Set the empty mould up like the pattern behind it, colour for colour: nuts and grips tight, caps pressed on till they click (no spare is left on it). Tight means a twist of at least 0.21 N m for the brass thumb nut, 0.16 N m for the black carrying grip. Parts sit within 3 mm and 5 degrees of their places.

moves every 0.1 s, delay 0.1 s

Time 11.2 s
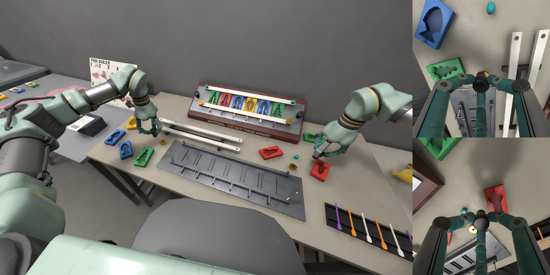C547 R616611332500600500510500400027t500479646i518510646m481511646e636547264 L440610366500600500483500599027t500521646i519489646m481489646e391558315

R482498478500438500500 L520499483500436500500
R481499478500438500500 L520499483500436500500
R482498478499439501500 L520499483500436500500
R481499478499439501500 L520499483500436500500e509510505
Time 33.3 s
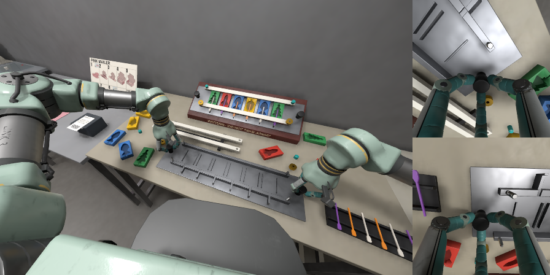C547 R588622301500600500436500577025t500478645i517510645m482510645e639568253 L458622352500600500447500415026t500522645i518489645m483489645e400540320

R500498499500498500500t500499500i499500500m501500500 L500498498500497500500t500501500i499500500m500501500
R500498499500493500500t500499500i501501500m499501500 L500498499500492500500t500502500i501500500m499500500
R500499499500485500500t500498500i502501500m498501500 L500499499500485500500t500503500i502499500m498499500
R500499499500470500500t500497500i503502500m497502500 L499499499500470500500t500504500i503499500m497499500
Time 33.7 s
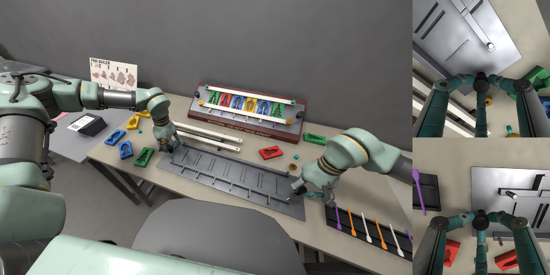C547 R588622301500600500434500575029t500477646i519511645m481511646e639568253 L459622351500600500450500413029t500523646i519488646m481489646e400540320

R500499499500451500500 L499499499500451500500t500503500m498499500
R499499499500435500500m498501500 L499499499500435500500t500501500i502499500m498499500
R499499499500426500500t500498500i502501500m497501500 L499499499500426500500t500501500i502499500m497498500
R499499499500422500500t500498501i503501501 L499499499500422500500t500502501i503498501
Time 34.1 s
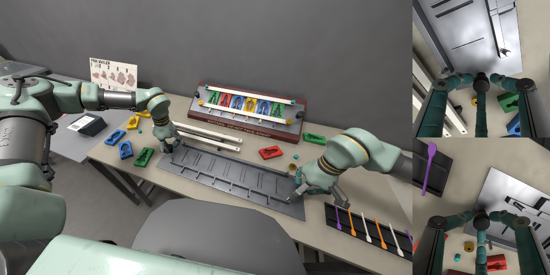C547 R588622301500600500408500539035t500474646i521513645m479513646e640566253 L458622352500600500493500400035t500527646i522488646m478488646e399542320

R499498499500421500500i503501501m497501501 L499499499500421500500
R499498499500421500500m498501501e500486504 L500499499501421500500m499499501
R500499499500421500500t500499500 L500499499501421500500
R500499499500422500500 L500499499501422500500m499500500
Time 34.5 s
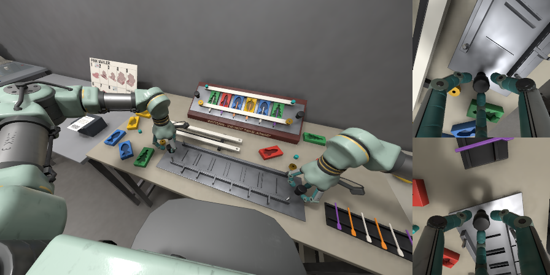C547 R588622301500600500411500454040t500472647i524514646m476514646e640562254 L458622352500600500572500430040t500528646i524486646m476486646e398547320

R500499499500422500500 L499499499500421500500
R499498499500421500500 L499499499500421500500
R499498499500421500500 L499499499500421500500
R499499499500421500500 L500499499500422500500
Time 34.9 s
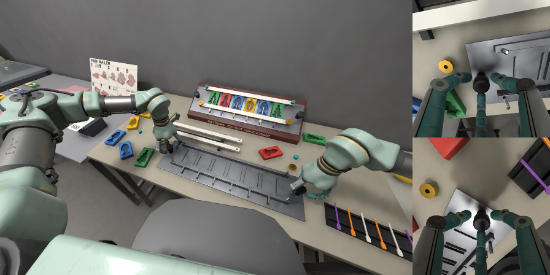C547 R588623301500600500478500402041t500471647i524514646m475514647e640558254 L458623352500600500599500511041t500529646i525486647m475486646e397551319

R500499499500421500500e500487503 L500499499500422500500
R500499499500421500500 L500498499500421500500
R500498499500422500500 L499499499500421500500
R499498499500422500500 L499499499501421500500
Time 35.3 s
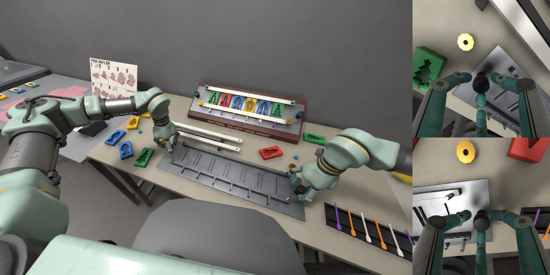C547 R588623301500600500562500422041t500471647i524514646m475514647e640554255 L458622352500600500555500583041t500529646i525486647m475486646e396556319

R499498499500422500500 L499499499501421501500
R500499499500421500500 L500499498500421500500
R500499499500421500500 L500499499500421500500
R500499499500421500500e497487505 L500499499500422500500
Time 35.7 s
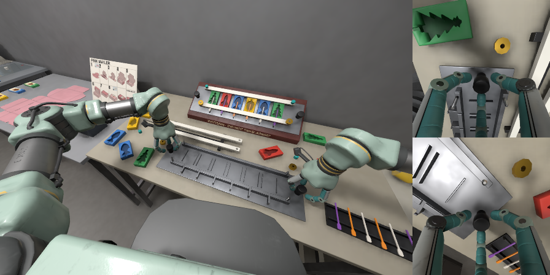C547 R588622301500600500600500497041t500471647i524514646m475514647e640551255 L458622352500600500470500595041t500529646i525486647m475486646e396561318

R499498500500421500500 L500499499500422500500
R499499499499421500500 L500499499500422500500
R500499499499421500500 L499499499500421500500
R500499499500422500500 L499499499500421500500
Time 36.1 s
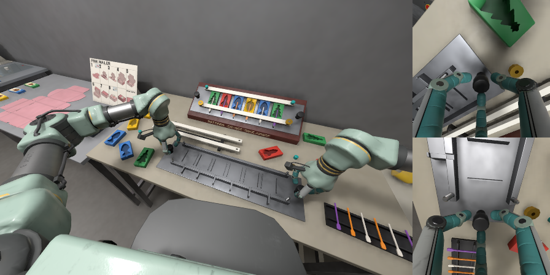C547 R588623301500600500565500576041t500471647i524514646m475514647e639547256 L458623352500600500408500538041t500529646i525486647m475486646e397567317

R500498499500422500500 L500499499500421500500
R499498499500435500500 L500499499500434500500
R499499499500458500500 L500499499500458500500
R500499499500480500500
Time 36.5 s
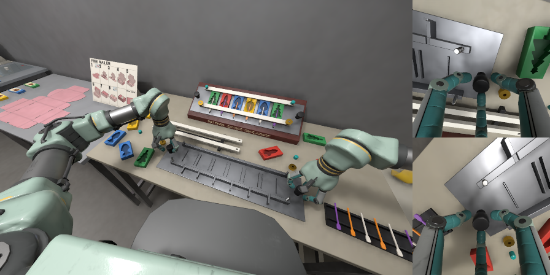C547 R588623301500600500486500599041t500471647i524514646m475514647e639544257 L458623352500600500411500455041t500529646i525486647m475486646e398573317

R500499499
hold
hold
R499499499500501500500t500504500i497498500m504498500 L500499499500501500500t500496500i497502500m503501500
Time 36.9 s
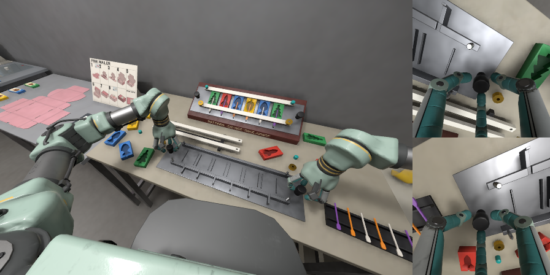C547 R588623301500600500469500595041t500471647i524514646m475514647e639543257 L458623352500600500420500440041t500529646i525486647m475486646e398575317

R499499499500503500500t500511500i491495500m509495500 L500499499500503500500t500489500i491505500m510505500
R499499499500505500500t500504499i495497498m506497498 L500498499500505500500t500496499i495503498m505502499
R500498499500507500500t500502500i498499500m502499500 L499498499500507500500t500498500i498501500m501501500
R500498499500515500500t500503499i498499499m502499499 L499498499500515500500t500497499i497502499m502502499
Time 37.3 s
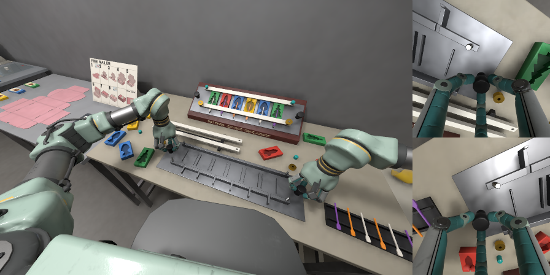C547 R588623301500600500472500596029t500476646i519511646m480511646e639543257 L458623352500600500418500443030t500523646i520489646m480488646e398574317

R500498499500526500500t500509497i491495497m510494496 L499499499501526500500t500490497i490506496m510506496
R499499499500545500500t500514495i484491493m516490492 L499499499501545500500t500488495i486509493m514508494e499493502
R499499499500560500500t500511496i486493494m513492494e499506502 L499499499500560500500
R499499499500571500500 L500499499500571500500
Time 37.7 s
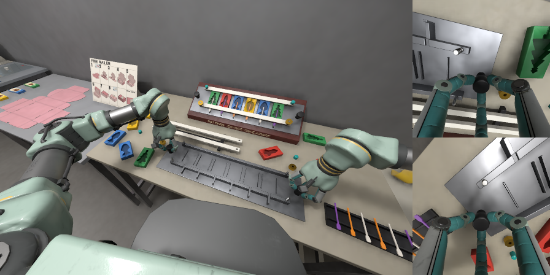C547 R588623301500600500505500600026t500479646i518510646m482511646e639544257 L458623352500600500404500473026t500521646i518489646m481490646e398572317

R499498499500576500500t500511495i486493493m514491493 L500498499500575500500m513507494
R499499499500577500500t500513495i484492492m516490492 L500499499500577500500t500488495i486510493m515508493
R499499499500578500500t500514494i482491491m517489491 L500498499500578500500t500486494i484511491m517508492
R499499499500578499500t500514493i482490490m518488489 L499499499500578500500t500485493i483512490m518509490
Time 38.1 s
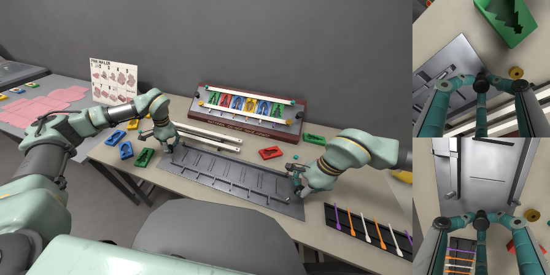C547 R588623301500600500577501564026t500479646i518510646m482511646e640547256 L458623352500600500415500553026t500521646i518489646m482490646e397567317

R500499500500578499500 L499499499499578500500m518508491
R499499499500577499500m518488490 L499499499500577500500
R499498499501577500500 L499498499500577500500
R499498499501578500500e500508500 L499498499500577500500
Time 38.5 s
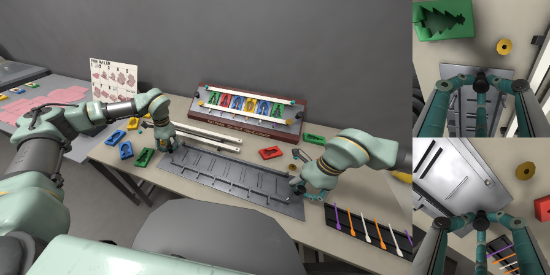C547 R588623301500600499598500482025t500479646i518510646m482511646e640551256 L458623352500600500485500599025t500520646i518489646m482490646e396561318

R499498499501578500500 L499498499500578500500
R499498499500578500500 L499498499500578500500
R499498500500578500500 L499498499500578500500
R499498500500578500500 L499499499500578500500
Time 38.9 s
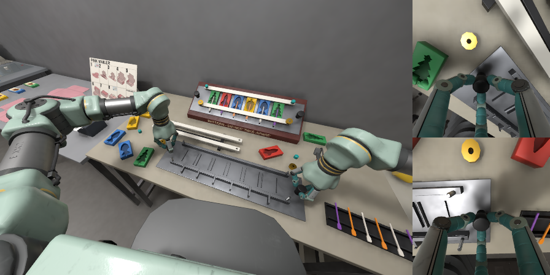C547 R588622301500600500550500413025t500479646i518510646m482511646e640554255 L458622352500600500566500575025t500521646i518489646m482490646e396556319

R499498500500578500500 L499499499500578500500
R499498500500577500500 L499498499500577500500
R499498500500577500500t500514494i481491490 L499499499500577500500
R499498500500578499500 L499499499500577500500
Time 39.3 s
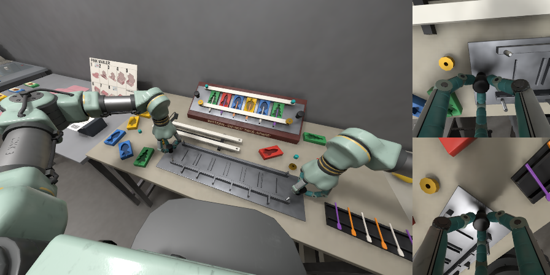C547 R588622301500600500466500406025t500479646i518510646m482511646e640558254 L458622352500600500600500498025t500521646i518489646m482490646e397551319

R499499500500578499500e499511501 L499498499500578500500
R499499500500578499500 L499499499500578500500
R499499500500577500500 L499499499500578500500
R499499500501577500500 L499499499500578500500
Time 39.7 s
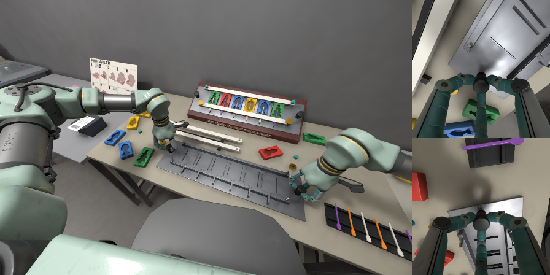C547 R588623301500600500406500465025t500479646i518510646m482511646e640562254 L458623352500600500563500423025t500521646i518489646m482490646e398547320

R499498500501578500500 L499498499500578500500
R499498500500578500500e498511501 L500498499500578500500
R499498500500574500500 L500499500500573500500
R499498500500554500500 L500498499500553500500
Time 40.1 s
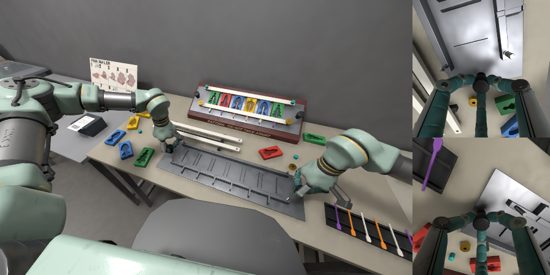C547 R588623301500600500413500549025t500479646i518510646m483511646e639566253 L458623352500600500482500402025t500520646i518489646m482490646e399543320

L500498499500530500500
hold
hold
Ri480492490
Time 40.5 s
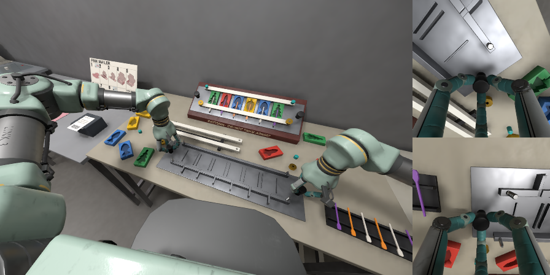C547 R588623301500600500436500577025t500479646i518510646m482510646e639568253 L458623352500600500448500415025t500520646i518489646m482490646e399541320

hold
Rt500507497i490496495m509494495 L500498499500499500500t500493497i491506496m509504496
R500498499500497500500t500501500i500499500m501500500 L500498499500498500500t500499500i499500500m501500500
R500498499500492500500t500499500i501501500m499501500 L499498499500493500500t500501500i501499500m499499500
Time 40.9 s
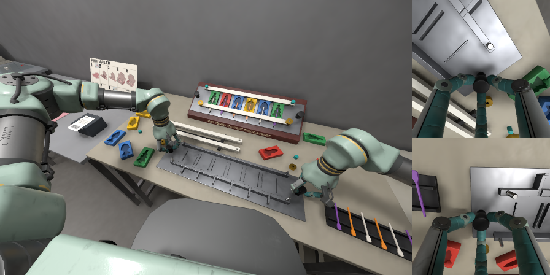C547 R588623301500600500436500577026t500478646i518510646m482510646e639568253 L458623352500600500448500414026t500521646i518489646m481490646e399541320

R500499499500485500500t500498500i502501500m498501500 L499499499500485500500t500502500i502499500m498499500
R500499499500470500500t500497500i503502500m497502500 L499499499500470500500t500503499i503498499m497498499
R499499499500451500500t500495500i505503500m495503500 L499499499500451500500t500505500i504497500m496498500
R499499499500435500500 L499499499500436500500t500505500i504498500
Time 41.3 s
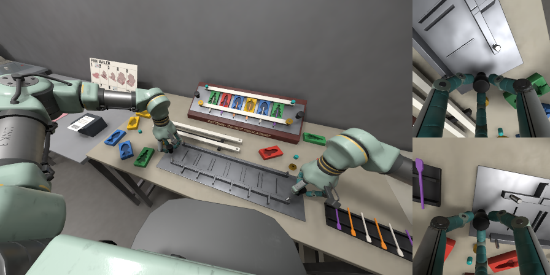C547 R588623301500600500421500562033t500475647i521512646m479512646e639567253 L458623352500600500467500406033t500524646i521488646m479488646e399541320

R499499499500427500500 L499499499500427500500m497498501
R499499499500423500500t500499500 L499499499500423500500
R500498499500423500500 L500499499500422500500
R500498499500422500500 L500499499500422500500
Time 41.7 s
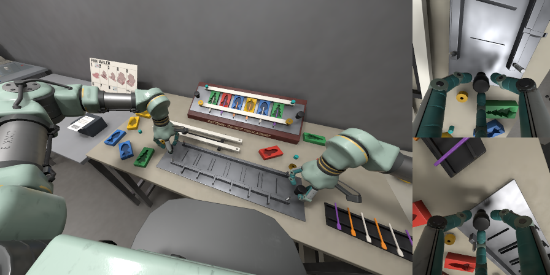C547 R588623301500600500401500486041t500472647i525514646m476514646e640564254 L458623352500600500544500410040t500528646i524486646m476486646e398545320

R500498499500422500500 L500499499500422500500
R499499499500422500500e501486503 L500499499500422500500
R499499499500422500500 L499499499500422500500
R499499499500422500500 L499499499500422500500
